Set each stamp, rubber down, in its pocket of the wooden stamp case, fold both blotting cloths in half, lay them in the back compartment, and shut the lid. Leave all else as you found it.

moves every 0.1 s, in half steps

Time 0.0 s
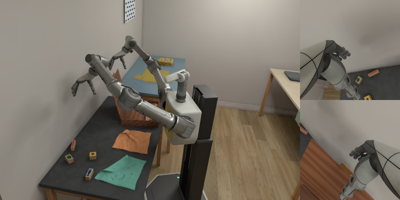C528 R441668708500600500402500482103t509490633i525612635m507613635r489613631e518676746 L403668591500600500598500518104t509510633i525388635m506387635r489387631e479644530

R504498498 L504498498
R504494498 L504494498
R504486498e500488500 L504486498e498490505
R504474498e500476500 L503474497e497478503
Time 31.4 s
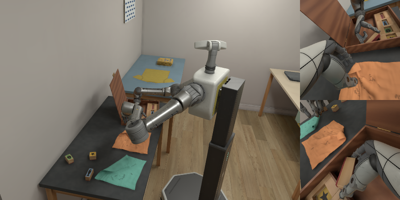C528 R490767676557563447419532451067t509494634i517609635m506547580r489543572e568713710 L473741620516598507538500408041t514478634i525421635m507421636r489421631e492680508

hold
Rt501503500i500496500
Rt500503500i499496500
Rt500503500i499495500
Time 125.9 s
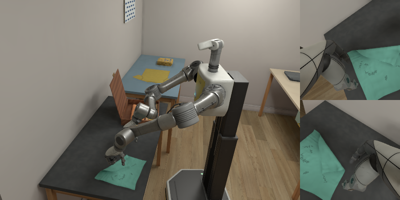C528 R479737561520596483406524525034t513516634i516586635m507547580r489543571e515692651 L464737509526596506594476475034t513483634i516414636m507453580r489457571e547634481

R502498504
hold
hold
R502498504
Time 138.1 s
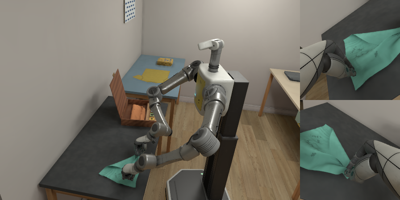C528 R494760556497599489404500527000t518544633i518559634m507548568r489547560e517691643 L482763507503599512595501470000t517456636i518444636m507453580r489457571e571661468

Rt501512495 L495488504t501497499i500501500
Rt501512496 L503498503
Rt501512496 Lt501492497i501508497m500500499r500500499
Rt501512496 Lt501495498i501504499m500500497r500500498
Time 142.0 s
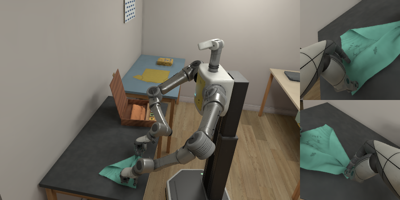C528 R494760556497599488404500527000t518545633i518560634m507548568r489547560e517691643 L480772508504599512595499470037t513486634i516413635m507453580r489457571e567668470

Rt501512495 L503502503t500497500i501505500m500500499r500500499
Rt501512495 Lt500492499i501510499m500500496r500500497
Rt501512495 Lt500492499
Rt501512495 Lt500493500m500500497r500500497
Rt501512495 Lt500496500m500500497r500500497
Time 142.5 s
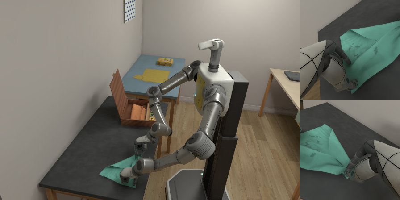C528 R494760556497599488404500527000t518544633i518559634m507548568r489547560e517691643 L480772508504599512595500470029t513481633i517420635m507453576r489457568e567669470

Rt501512495 Lt500499500i500501500m500500497r500500497
Rt501512496 L503498503t500499500r500499498
Rt501512496 L502492504i500500501m500499500r500499500
Rt501512496 Lm500500502r500500502
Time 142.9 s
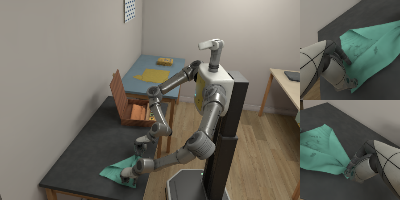C528 R494760556497599489404500527000t518545633i518559634m507548568r489547560e517691643 L481772508504599512595499470027t514480634i517421635m507453574r489456565e567668470

Rt501512495 Lm500500503
Rt501512495 L503500501t500503500i500495500m500500506r500501505
Rt501512495i502487495 L503502501t499506501i499491500m500500505
Rt501512495 L503502503
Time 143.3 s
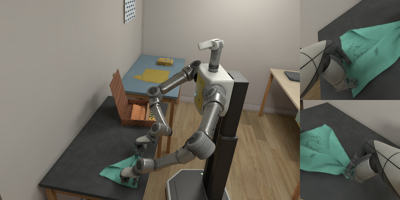C528 R494760556497599488404500527000t518545633i518559634m507548568r489547560e517691643 L481772508504599512595499470031t513482634i517417636m507453579r489457570e567668470

Rt501512495 L502500504t499504500
Rt501512495 Li500496500
Rt501512495 L503498501
Rt501512495 Lt499502500i500496500
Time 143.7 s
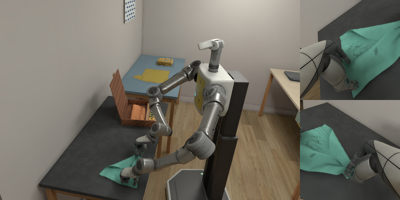C528 R494760556497599488404500527000t518544633i518559634m507548568r489547560e517691643 L481772508504599512595499470036t513485634i516413635m507453580r489457571e567668470

Rt501512495 L502500504
Rt501512495 L500502504t500498500i500501500
Rt501512495 L500502504t500496500i500503500
Rt501512495 L498502505t501489499i501510499m500500497r500500498
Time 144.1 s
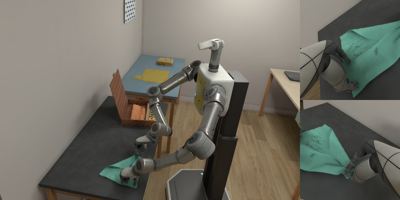C528 R494760556497599488404500527000t518544633i518559634m507548568r489547560e517691643 L480772508504599512595500470036t513486634i516414635m507453580r489457571e567668470

Rt501512496 L496502506t501482498i501516498r500500497
Rt501512496 L495502504t501481498i502517498m500500496r500500497
Rt501512496 L495502504t501482497i501513498m500500497r500500497
Rt501512495 L495502504t501485497i501510498m500500497r500500497
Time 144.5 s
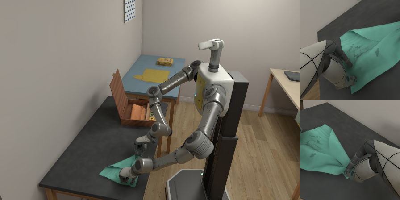C528 R494760556497599489404500527000t518544633i518559634m507548568r489547560e517691643 L479773509505599512595499470011t515470632i518432633m507453575r489457567e566668471

Rt501512495 L495500504t501487497i501508498m500500497r500500497
Rt501512495 L495500504t500491499i501507499m500500497r500499497
Rt501512495 L497498503t499494499m500500497r500499497
Rt501512495 L497498503t500494499i500504499m500500497r500499497
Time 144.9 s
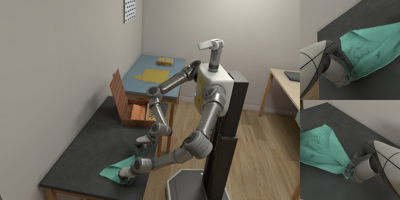C528 R494760556497599488404500527000t518544633i518559634m507548568r489547560e517691643 L478773509504599512595499470000t517461631i519439632m507453572r489456563e565669471

Rt501512495 L497500503t500494499i500504499m500500497r500499497
Rt501513495 L495500504t500494499i500504499m500499497
Rt501513495 L495498504t500493498i500505499r500499499
Rt501513495 L495498504t499493498i500505499m500499498r500498499
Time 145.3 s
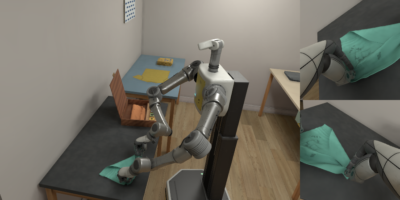C528 R494760556497599489404500527000t518544633i518559634m507548568r489547560e517691643 L477773510504599512595499470000t517458631i519442631m507452568r489455561e564669472

Rt501513495 L497500503t500493498
Rt501513495 L497500503t500493498i501505499
Rt501513495 L495500504t500492498i501505499
Rt501513495 L495500504t500492498i501506499
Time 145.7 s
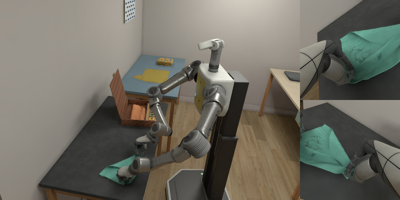C528 R494760556497599488404500527000t518544633i518559634m507548568r489547560e517691643 L475773510504599512595500470000t517458632i519443632m507452567r489453560e562669472

Rt501513495 L495500504t500491497i501506498
Rt501513495 L496502502t500490497i501507498
Rt501513495 L496502502t500490497
Rt501513495 L498500501t500490497i501508497
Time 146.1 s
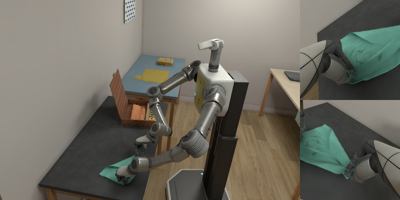C528 R494760557497599488404500527000t518544633i518559634m507548568r489547560e517691643 L474773511504599512595500470000t518457632i518442633m507452567r489453560e561669473

Rt501513495 L501500502t500490497i501509497
Rt501513495 L501498502t500490497
Rt501513495 Lt500490497
Rt501513495 L503494501t501489496i502510496
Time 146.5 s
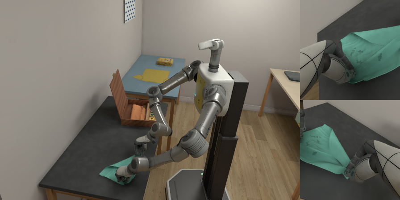C528 R494760556497599488404500527000t518544633i518559634m507548568r489547560e517691643 L474772511504599512595499470000t518457632i518442633m507452567r489453560e561668473

Rt501513495 L506480499t501489496i502511496
Rt501513495 L513464499t501489496
Rt501513495 L521456498t500492497
Rt501513495 L527454497t500491497
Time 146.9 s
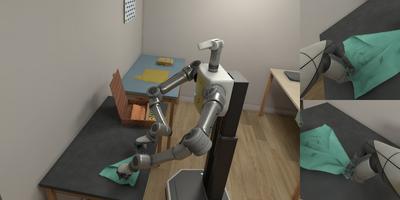C528 R494760556497599489404500527000t518544633i518559634m507548568r489547560e517691643 L476766510504599512595500470000t518455632i519443633m507452567r489453560e563664471

Rt501513495 L528458495t499506502i499494502m500501513r500504511
Rt501513495 L524466494t499503502i499498502
Rt501513495 L514482498t499502502i499499502
Rt501513495 Lt500499501i500502501
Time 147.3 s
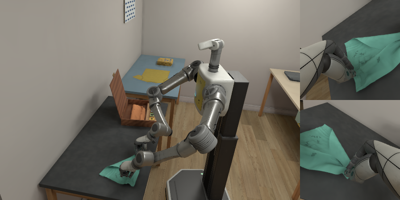C528 R494760556497599489404500527000t518544633i518559634m507548568r489547560e517691643 L480760508504599512595500470000t517458634i517441636m507453580r489457571e568658469

Rt501513495 Lt500497501i500505500
Rt501513495 L502498504t500498500i500504500
Rt501513495 Lt501492498i502509497m500500499r500499499
Rt501513495 Lt502484495i503516494m500500496r500500497
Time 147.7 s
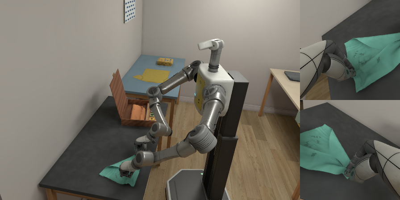C528 R494760556497599489404500527000t518544633i518559634m507548568r489547560e517691643 L480760509504599512595499470000t517457635i518445635m507453580r489457570e568658469

Rt501513495 Lt501486495i502513495r500500497
Rt501513495 L503502501t500493497i500504498m500500498
Rt501513495 L501506502t498511499i498484502m500500502r500500501
Rt501513495 L501508502t496524500i498473501m500500503r500500503
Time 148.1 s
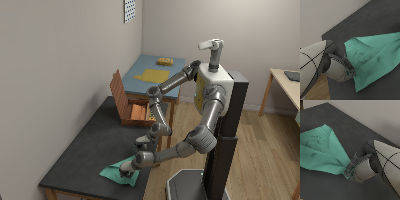C528 R494760556497599489404500527000t518544633i518559634m507548568r489547560e517691643 L479761508504599512595499470000t517460634i517440636m507453578r489457569e567659469

Rt501513495 L503508501t496527500i499470500m500500503
Rt501513495 L503508501t497521499i499478499
Rt501513495 L503508501500498500500
Rt501513495 L501508502
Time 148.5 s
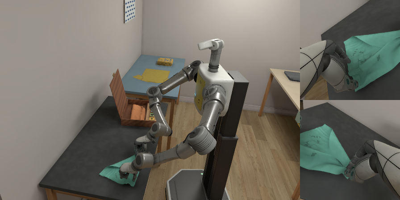C528 R494760556497599488404500527000t518544633i518559634m507548568r489547560e517691643 L480764508505599512596499471036t513485633i516413636m507453580r489457571e567660469

Rt501513495 L501510502t500501500
Rt501513495 L501510502
Rt501513495 L503508501t500499501i500501500
Rt501513495 L503508501499498503500
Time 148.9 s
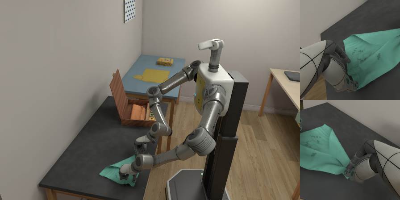C528 R494760556497599488404500527000t518544633i518559634m507548568r489547560e517691643 L479766508504599512596499471037t513486634i516412635m507453580r489457571e567662469

Rt501513495 L503508501
Rt501513495 L503506501
Rt501513495 L501504502500500500500
Rt501513495 L502506504
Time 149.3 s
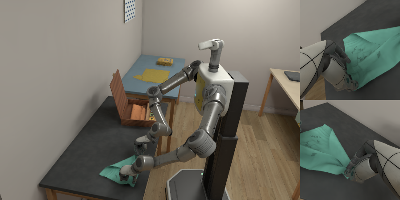C528 R494760556497599489404500527000t518544633i518559634m507548568r489547560e517691643 L479768508504599512596500471036t513485634i516413635m507453580r489457571e568665469

Rt501513495 L502508504
Rt501513495 L502508504
Rt501513495 L503506501
Rt501513495 L503506501
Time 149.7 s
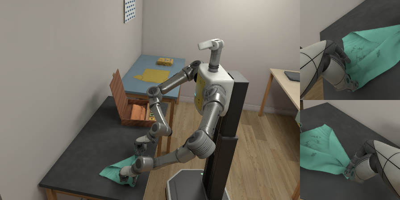C528 R494760556497599489404500527000t518544633i518559634m507548568r489547560e517691643 L479770508504599512596500471036t513485634i516413635m507453580r489457571e567667470

Rt501513495 L503506501
Rt501513495 L501508502
Rt501513495 L501508502
Rt501513495 L503508503
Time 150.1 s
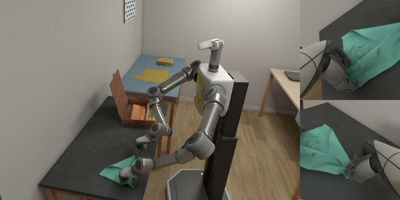C528 R494760556497599488404500527000t518544633i518559634m507548568r489547560e517691643 L479772508504599512596500471036t513485634i516413635m507453580r489457571e567668470

Rt501513495 L503508503
Rt501513495 Lt499503500
Rt501513495 Lt500495499i501507499m500500499r500500499
Rt501513495 Lt500489498i501514498m500500496r500500497
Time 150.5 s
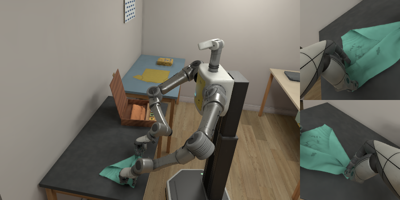C528 R494760556497599488404500527000t518544633i518559634m507548568r489547560e517691643 L479772508504599512596500471036t513485634i516414635m507453580r489457571e567669470

Rt501513495 Lt501484498i502517498
Rt501513495 Lt501487499i501510499m500500497r500500497
Rt501513495 Lt500491499i500503500m500500497r500500497
Rt501513495 Lt500495500i499499501m500500497r500500497
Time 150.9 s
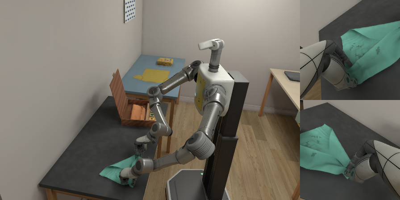C528 R495760556497599488404500527000t518544633i518559634m507548568r489547560e517691643 L479772508504599512596499471021t514478633i517428634m507453575r489457566e567669470

Rt501513495 Lt500497500i499498501m500500497r500500497
Rt501513495 Lt500496500m500500497r500499498
Rt501513495 Lt500496500m500500499r500498499
Rt501513495 Lt500497500m500500501r500499501
Rt501513495 L505502502t500499500i500494501m500500504r500500503
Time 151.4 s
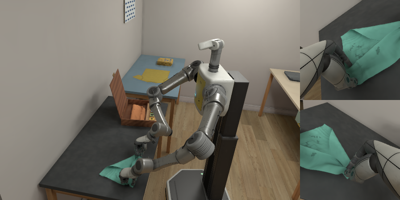C528 R494760556497599488404500527000t518544633i518559634m507548568r489547560e517691643 L479772508504599512596499471022t514478634i517427635m507453573r489455565e567669470

Rt501513495 L507502501t500501500i500493501m500500503r500501506
Rt501513495 L509502501i500492501r500501506
Rt501513495 L509502501t500500501i499496501m499500505
Rt501513495 L511502500
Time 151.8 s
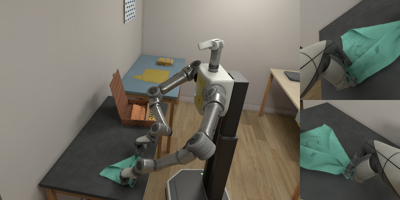C528 R494760556497599488404500527000t518544633i518559634m507548568r489547560e517691643 L480772507504599512596500471022t514476634i517423635m507453578r489457571e568669470

Rt501513495 L511504500t500498500i499501500
Rt501513495 L511504500t500497499i500505499m500500501
Rt501513495 L511504500t501490498i501513497m500500498r500500498
Rt501513495 L513504499t501485497i502520496m500500496r500500497
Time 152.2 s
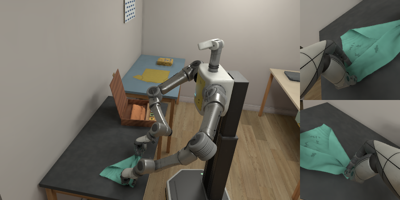C528 R494760557497599488404500527000t518544633i518559634m507548568r489547560e517691643 L481772507503599512596500471015t515471633i517427634m506453578r489457570e569669470

Rt501513495 L513502501t501486497i502518496r500500497
Rt501513495 L510502502t501487497i501511497m500500497r500500497
Rt501513495 L507500501t500491498i500506499m500500497r500500497
Rt501513495 L508498499t499494498i500505499m500500497r500500497
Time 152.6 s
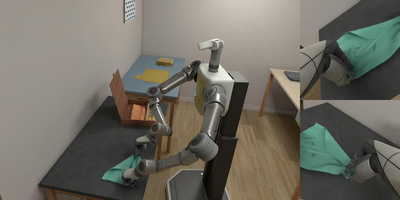C528 R494760556497599488404500527000t518544633i518559634m507548568r489547560e517691643 L483773507504599512596500471000t517459631i518440632m507453574r489456566e571670469

Rt501513495 L509498501t499494499i500505499m500500497r500500497
Rt501513495 L511498500t500493498i501507498m500500497r500499497
Rt501513495 L511498500t500493498m500500497r500499497
Rt501513495 L511498500t500492498i501508498m500500497r500499497
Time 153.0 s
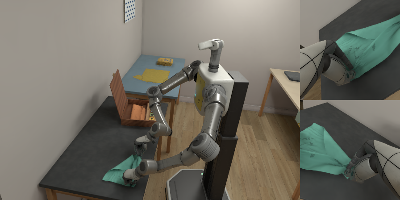C528 R494760556497599488404500527000t518544633i518559634m507548568r489547560e517691643 L485773506504599512596500471000t517458631i518441633m507453570r489456563e572669469

Rt501513495 L509500501t500492498m500499497r500499498
Rt501513495 L509500501t500491497i501508497
Rt501513495 L509500501t500490497i501509497r500498499
Rt501513495 L509500501t500490497
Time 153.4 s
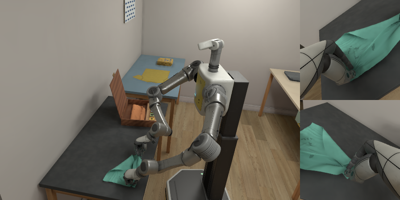C528 R494760557497599488404500527000t518544633i518559634m507548568r489547560e517691643 L486773506503599512596500471000t517458632i518441633m507452568r489454561e573669468

Rt501513495 L507498501t500490497
Rt501513495 L504496500t500490497i502511497
Rt501513495 L499488503t500490496i502511496
Rt501513495 L493472505t501489496
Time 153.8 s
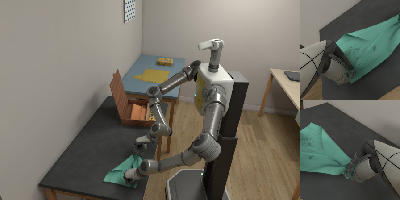C528 R494760556497599489404500527000t518544633i518559634m507548568r489547560e517691643 L486771506504599512596500471000t517458632i518441634m507452568r489453560e574669468

Rt501513495 L484460509t501488496i502511496m500499500
Rt501513495 L476452510t501488496
Rt501513495 L474454511t501488496
Rt501513495 L478462509t501488496i502512495
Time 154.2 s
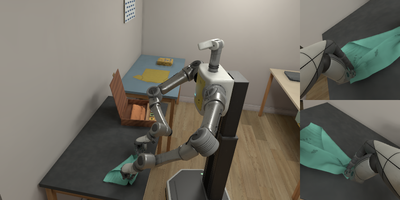C528 R494760556497599488404500527000t518544633i518559634m507548568r489547560e517691643 L481763507504599512596500471000t517458633i519441634m507451568r489453560e570662468

Rt501513495 L485474506t501488496
Rt501513495 L493486505t501488496i501512495
Rt501513495 Lt501488496
Rt501513495 Lt501488495
Rt501513495 Lt501487495
Rt501513495 Lt501487495
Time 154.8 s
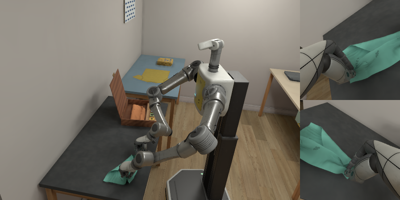C528 R494760556497599489404500527000t518544633i518559634m507548568r489547560e517691643 L479760508504599512596500471000t517458633i518441634m507451568r489453560e568659469

R496486506t501513495e492482497 L496486506t501487496
R487464510t501513495e478454499 L487464510t501487496
R474438515t501513495e470442511 L474438515t501487496
R462416523500502500500t501513495e469442520 L463416520t501487495
